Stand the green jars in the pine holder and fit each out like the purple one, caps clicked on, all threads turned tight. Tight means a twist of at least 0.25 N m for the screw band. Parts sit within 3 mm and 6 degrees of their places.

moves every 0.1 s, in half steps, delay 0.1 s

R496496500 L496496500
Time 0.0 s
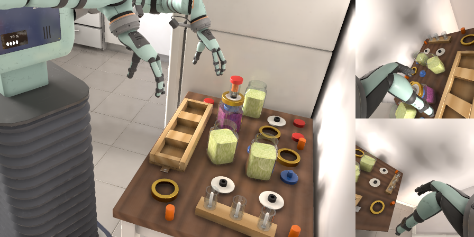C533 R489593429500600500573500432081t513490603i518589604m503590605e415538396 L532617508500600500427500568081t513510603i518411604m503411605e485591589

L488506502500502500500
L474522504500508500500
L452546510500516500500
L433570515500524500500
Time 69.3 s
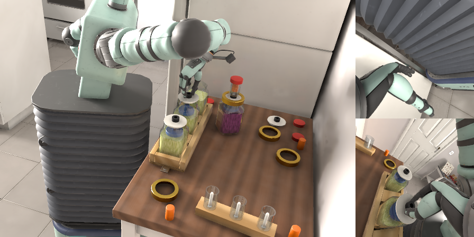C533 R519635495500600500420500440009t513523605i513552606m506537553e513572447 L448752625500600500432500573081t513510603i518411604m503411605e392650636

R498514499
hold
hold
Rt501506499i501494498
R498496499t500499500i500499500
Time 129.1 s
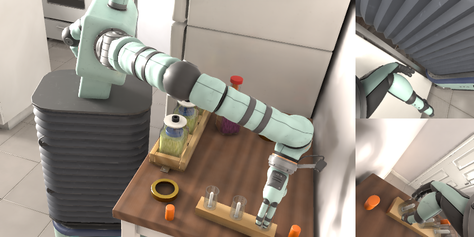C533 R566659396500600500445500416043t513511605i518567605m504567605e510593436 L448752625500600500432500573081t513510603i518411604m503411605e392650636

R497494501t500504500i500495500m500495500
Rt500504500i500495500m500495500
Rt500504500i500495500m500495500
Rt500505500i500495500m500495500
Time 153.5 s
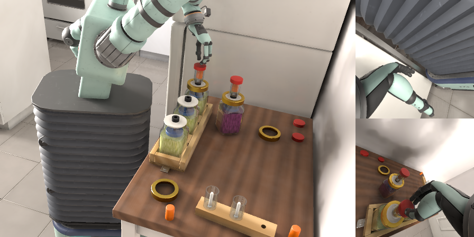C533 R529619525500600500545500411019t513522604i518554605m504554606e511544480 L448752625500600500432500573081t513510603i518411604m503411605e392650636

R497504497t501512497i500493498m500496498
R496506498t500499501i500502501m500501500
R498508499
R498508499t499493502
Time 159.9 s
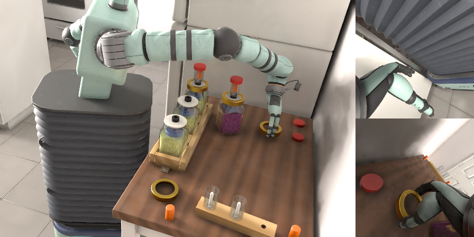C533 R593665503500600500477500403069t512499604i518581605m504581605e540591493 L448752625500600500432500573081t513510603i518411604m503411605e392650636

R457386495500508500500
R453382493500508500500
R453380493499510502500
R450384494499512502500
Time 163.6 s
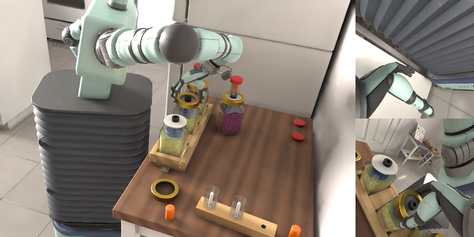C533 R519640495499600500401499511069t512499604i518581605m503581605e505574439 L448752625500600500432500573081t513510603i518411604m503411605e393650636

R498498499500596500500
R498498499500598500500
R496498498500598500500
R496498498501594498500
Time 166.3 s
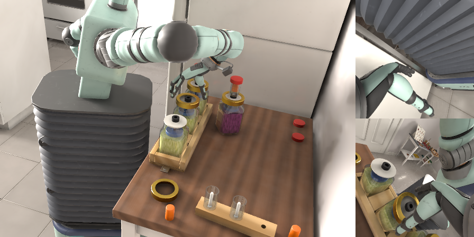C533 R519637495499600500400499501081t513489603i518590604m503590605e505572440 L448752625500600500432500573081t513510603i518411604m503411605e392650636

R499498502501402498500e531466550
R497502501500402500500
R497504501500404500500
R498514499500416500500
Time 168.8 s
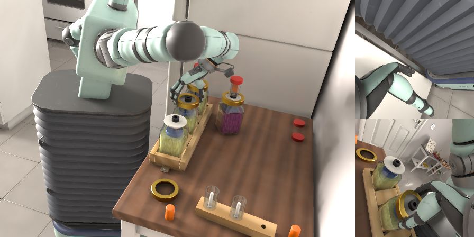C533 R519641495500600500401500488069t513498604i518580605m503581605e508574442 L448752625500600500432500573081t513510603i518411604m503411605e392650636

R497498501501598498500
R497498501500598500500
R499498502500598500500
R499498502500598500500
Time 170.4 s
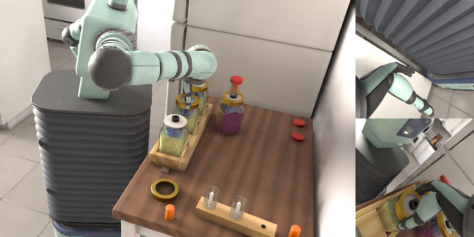C533 R519641495500600500497500600073t514496604i519582605m504582605e470583424 L448752625500600500432500573081t513510603i518411604m503411605e393650636

R501488498500472500500t500495500i500505500m500506500
R499482497500444500500t500494499i499507499m500507500
R500480500500422500500
R500482500500408500500t499498499i499502499e584476526
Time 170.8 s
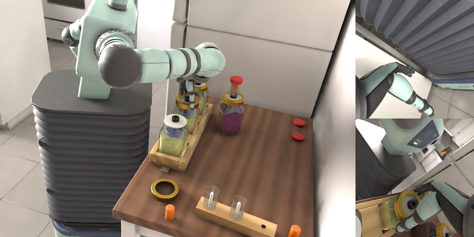C533 R519639494500600500467500594081t513491604i518589604m503588605e476582425 L448752625500600500432500573081t513510603i518411604m503411605e392650636

R500488500500402500500e586472533
R499492502500402500500e586474542
R499496502500402500500e580478546
R499498502500400500500
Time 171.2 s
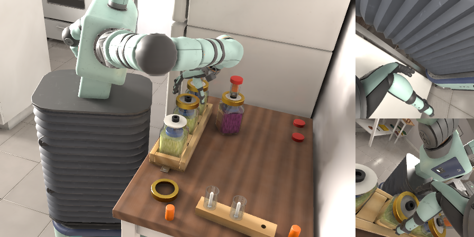C533 R519637495500600500412499547081t513490603i518589604m503590605e494577432 L448752625500600500432500573081t513510603i518411604m503411605e393650636

R497498501498400499500
R497496501498402499500
R499496502500402500500e545470553
R499498502500402500500
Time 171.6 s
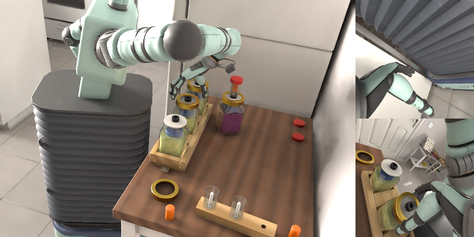C533 R520637495500600499404500473081t512490603i518589604m503590605e508572443 L448752625500600500432500573081t513510603i518411604m503411605e392650636

R497502501500400500500
R498506499500404500500
R498512499500416500500
R497518501500434500500e511484526
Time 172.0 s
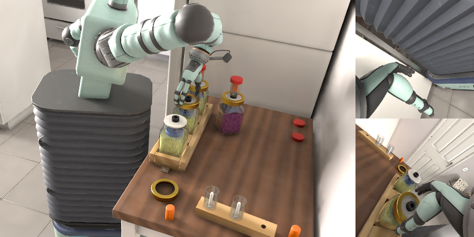C533 R520638495500600499441499419081t512490603i518589604m503590605e514566453 L448752625500600500432500573081t513510603i518411604m503411605e392650636

R497512501502464501500e505490515
R498502499502488501500
hold
hold
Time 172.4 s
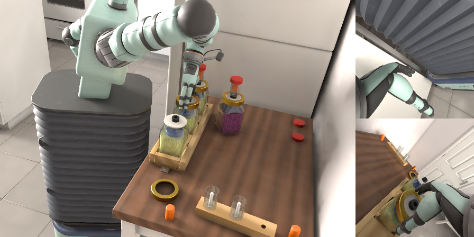C533 R520641495500600500470500405081t512490603i518589604m503590605e516563456 L448752625500600500432500573081t513510603i518411604m503411605e393650636

hold
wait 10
R498500499t500503501i500497501m500498500
Rt500511502i500490502m500494501
Rm500494500
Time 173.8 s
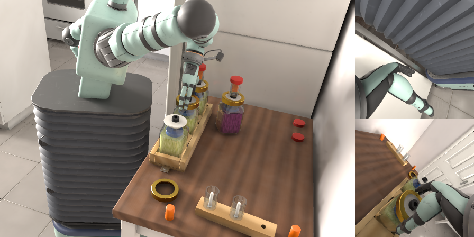C533 R520641495500600500469500405081t512490603i518589604m503590605e516563456 L448752625500600500432500573081t513510603i518411604m503411605e393650636

R498496499m500495500
Rt500501500i500498500m500496500
Ri500501500m500495500
Rm500495500
R498496499500506500500m500495500
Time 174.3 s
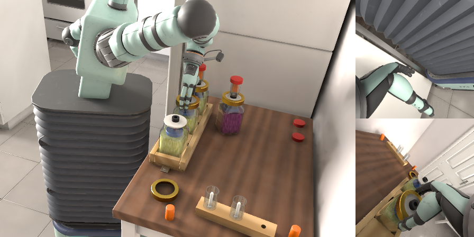C533 R520641495500600500469500405073t513496604i518581605m504582605e516563456 L448752625500600500432500573081t513510603i518411604m503411605e393650636

R498496499500528500500t500506501i500497500m500499500
R498498499501554498500t500512501i500493501m500498500
R496498498500576500500t501516501i500491501m500497500
R496498498500590500500t501514501m500495500
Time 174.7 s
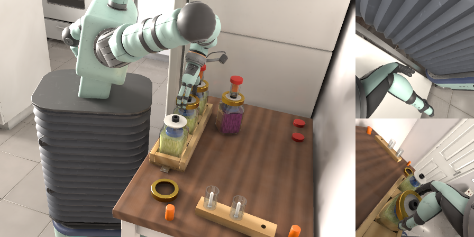C533 R520641495500600500455500411072t512497604i518581605m504581605e516566454 L448752625500600500432500573081t513510603i518411604m503411605e393650636

R496498498500596500500t501514501i499492501
R496498498500598500500e469528455
R496498498500598500500
R496498500500598500500
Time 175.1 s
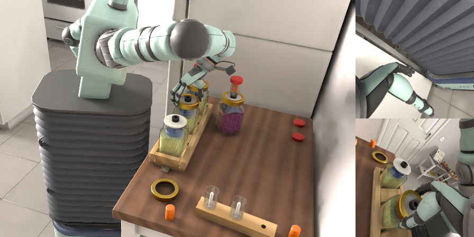C533 R519641495500600500405500469069t512499604i518580605m504581605e511573444 L448752625500600500432500573081t513510603i518411604m503411605e392650636

R496498500500596500500
R497498501500598500500
R497498501500598500500
R497498501500598500500
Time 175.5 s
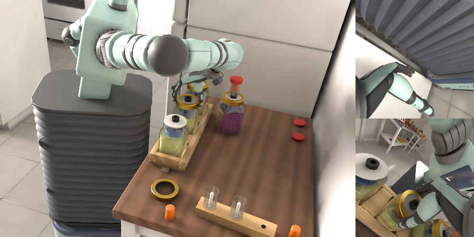C533 R519641495500600500406500534069t513499604i518581605m504581605e498578433 L448752625500600500432500573081t513510603i518411604m503411605e392650636

R497498501499598502500
R497498501500594500500
R499498502500582500500
R499498502500566500500
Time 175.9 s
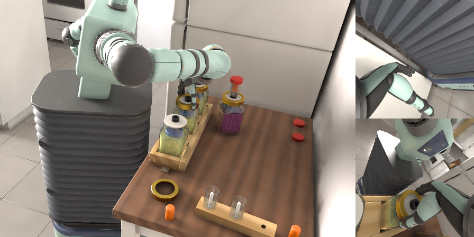C533 R519641495500600500463500593069t513499605i518581605m504581605e479582425 L448752625500600500432500573081t513510603i518411604m503411605e392650636

R499498502500536500500
R499498502500512500500
hold
hold
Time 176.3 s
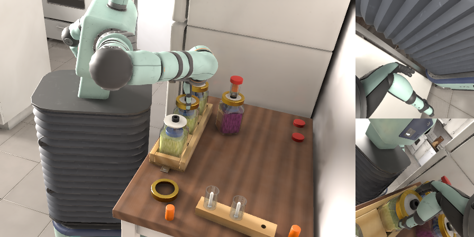C533 R518641495500600500494500600069t513499605i517581605m504581605e471583424 L448752625500600500432500573081t513510603i518411604m503411605e392650636

Rt500510501i500493501m500496500
Rt500503500i500498500m500499500
Rt500499500i500501500m500501500
Rt500499500i500502500m500502500
R500498500t500499500i500502500m500502500
R501496498500494500500t500498500i500502500m500503500
R501488498500472500500t500494499i500505499m500505500
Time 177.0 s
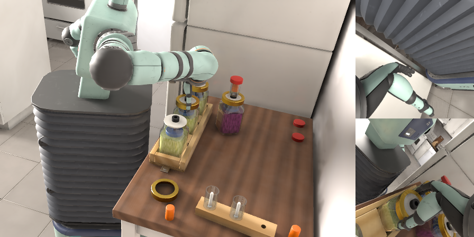C533 R519642495500600500493500600074t513497604i518583605m504583605e471583424 L448752625500600500432500573081t513510603i518411604m503411605e392650636

R501482498500448500500t500493499i500506499m500506500
R500480500500426500500
R500482500500410500500e582478526
R501492503500404500500
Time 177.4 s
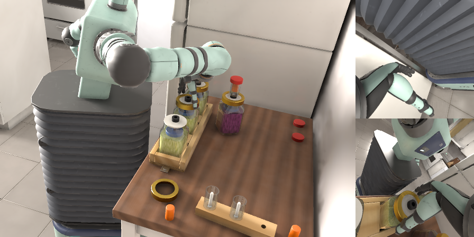C533 R519638494500600500450500586081t513490603i518590604m504589605e480581426 L448752625500600500432500573081t513510603i518411604m503411605e392650636

R499502502498406499500i500499500
R497512501500420500500
R498518499500436500500
R498512499500464500500
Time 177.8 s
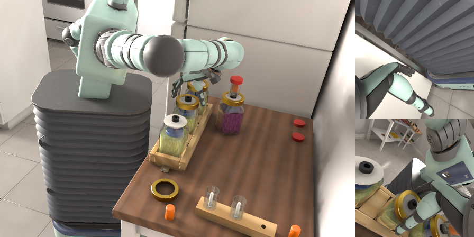C533 R519640495499600500407499537081t513489603i518589604m504590605e498578433 L448752625500600500432500573081t513510603i518411604m503411605e393650636

hold
hold
R497498501498500499500t500503501i500493501m500497500
R497500501t500505501i500490501m500495500
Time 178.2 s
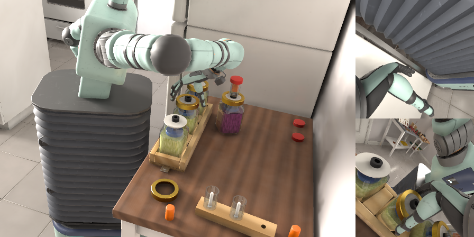C533 R519641495499600500404499528081t513489603i518589604m504590605e502578435 L448752625500600500432500573081t513510603i518411604m503411605e392650636

hold
R500496500t499505500i500498500m500495500
Rt499506500i500499501m500495500
Rt499506500m500495500
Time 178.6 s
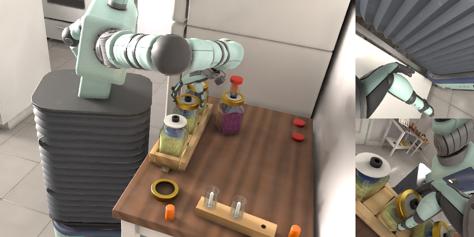C533 R519642495499600499404500528076t513495604i518582605m504585605e502578436 L448752625500600500432500573081t513510603i518411604m503411605e393650636

Rt500506500m499500500
R498496499500502500500t500502500m500499500
R498496499500518500500t500509501i499492501m500496500
R497498501501538498500t501518501i499486502m500492501
R496498500501554498500t501524500i499482501m500490500
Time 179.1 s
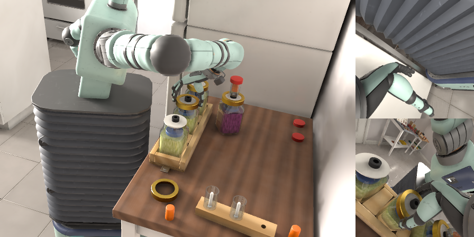C533 R519641495499600499406500533071t512499604i518583605m504584605e501578435 L448752625500600500432500573081t513510603i518411604m503411605e393650636

R496496498500564500500
R497498501500558500500t503524499m500490500
R499496502500548500500t507524500m499490500
R501496503502528501500t512524500
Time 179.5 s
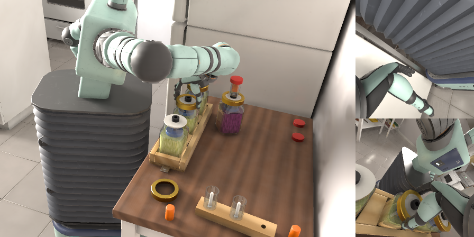C533 R519642494500600500428500569068t505501604i521580606m505583605e491580429 L448752625500600500432500573081t513510603i518411604m503411605e393650636

Rt516524500i494485501
Rt518524500m498490500
Rt519524500
Rt514518501i497488501m499493500
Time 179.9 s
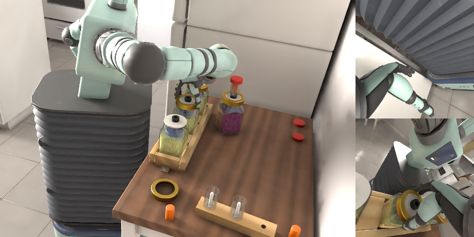C533 R519642495499600500435499576068t505501604i521581606m505582605e488581428 L448752625500600500432500573081t513510603i518411604m503411605e393650636

R498498499498502499500t503506501i499496501m500498500
R496498498500498500500t497500500i501500500m501501500
Rt497499500i501501500m501502500
Rt498499500i501501500m501503500
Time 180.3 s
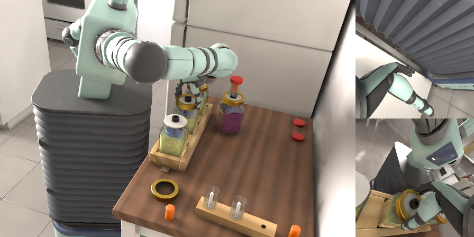C533 R519642495499600500434499575070t506499604i521582606m504582605e489580428 L448752625500600500432500573081t513510603i518411604m503411605e393650636

R498496499t500498500i501502500m500503500
Rt502494499i500505499m500505500
Rt505492499i498506499m499505500
Rt506493499i497504499
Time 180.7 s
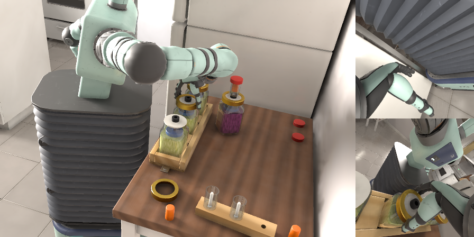C533 R519641495499600500434499575076t504497604i522585605m505586605e489581428 L448752625500600500432500573081t513510603i518411604m503411605e393650636

R497490501t506496500i497502500
R497484501i498500500
R498480499t503499500
R498480499i499500500
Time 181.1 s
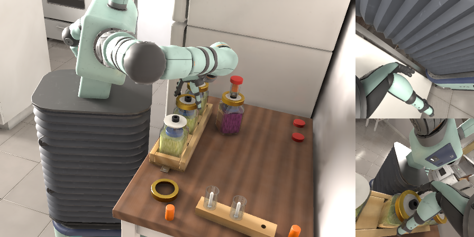C533 R519640495499600500434499575081t511490603i519589604m504590605e488580428 L448752625500600500432500573081t513510603i518411604m503411605e393650636

R497484501
R499488502
R499492502
hold
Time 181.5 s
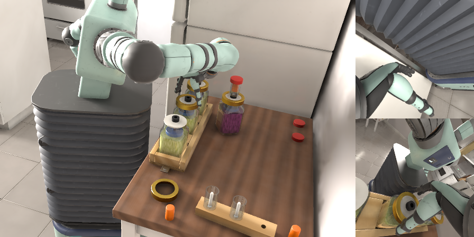C533 R519637495499600500434499576081t512489603i518589604m504590605e488580428 L448752625500600500432500573081t513510603i518411604m503411605e393650636

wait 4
R497496501
hold
hold
R497478501498488499500
R497454501498474499500e513482510
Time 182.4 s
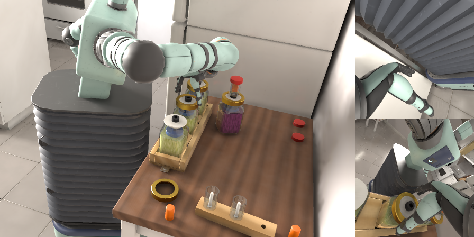C533 R519636495499600500433499575081t512489603i518589604m504590605e488580428 L448752625500600500432500573081t513510603i518411604m503411605e393650636

R499432502500460500500e523474518
R499416502500446500500
R497414501500444500500
R497422501500450500500
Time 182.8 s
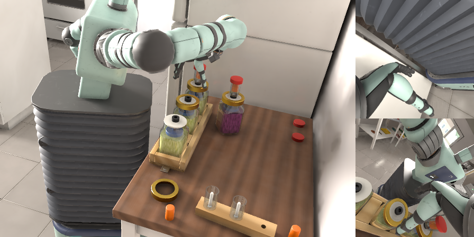C533 R519621495500600500412500548081t512489603i518589604m504590605e493575432 L448752625500600500432500573081t513510603i518411604m503411605e392650636

R497442501500462500500
R497462501499474502500
R498480499
hold
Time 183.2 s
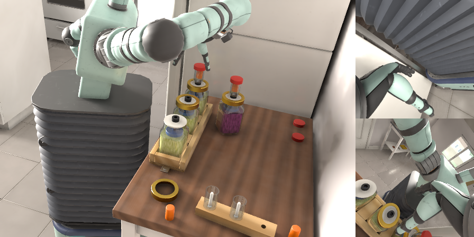C533 R519610495500600500403500526081t512489603i518589604m504590605e497570436 L448752625500600500432500573081t513510603i518411604m503411605e392650636

R498498499500500500500
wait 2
R500498500500502500500
R507498499502508501500
R518502494506516500500
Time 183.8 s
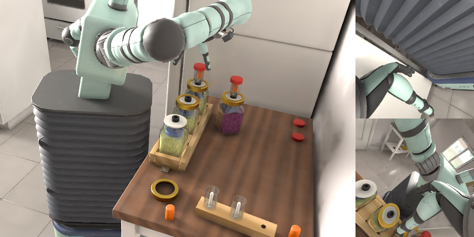C533 R519610495499600500403499525081t512489603i518589604m504590605e498570437 L448752625500600500432500573081t513510603i518411604m503411605e392650636

R529504488508524501500e495520487
R536506482509534504500e494530482
R544510473511544505500e489534480
R551512461510552506500e481534477
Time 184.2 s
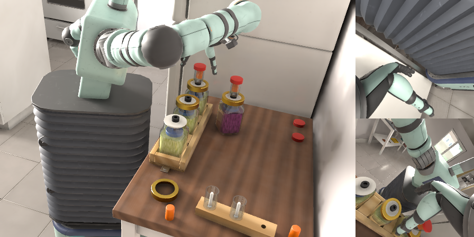C533 R525611493498600506409495542081t512489603i518589604m504590605e497574434 L448752625500600500432500573081t513510603i518411604m503411605e392650636

R554514449510558508500e477532477
R556518432510564508500e471530477
R557520415507570509500e464530476
R550520400502576510500e459524479
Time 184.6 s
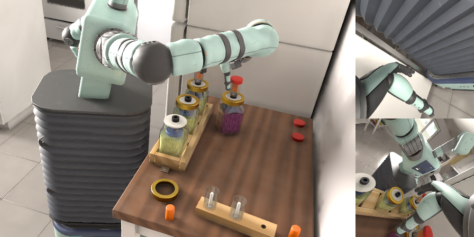C533 R538615481496599516437485576081t512489603i518589604m504590605e492582429 L448752625500600500432500573081t513510603i518411604m503411605e392650636

R543520386498578510500e453512483
R534516376495580511500e453502487
R524508369494578510500e456496490
R514500367490576509500e461490495
